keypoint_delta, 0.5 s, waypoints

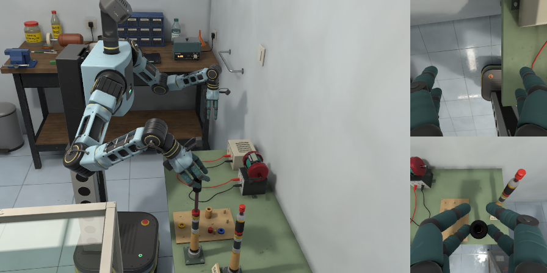R 22 707 913, 63 77 10, 15 0 -99, 21, tips 19 -19 131, 19 18 131, -19 19 131, -19 -19 131. L 78 880 1712, 0 100 0, 4 0 -100, 112, tips 19 66 131, 19 -66 131, -19 -66 131, -19 66 131. Base. Camera 1810, 3 52 85, 100 -5 0

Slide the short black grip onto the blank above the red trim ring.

R499577500500500504502500495t500501500i500500500m500493498r500507498 L500500500500500500500500500 B500500500
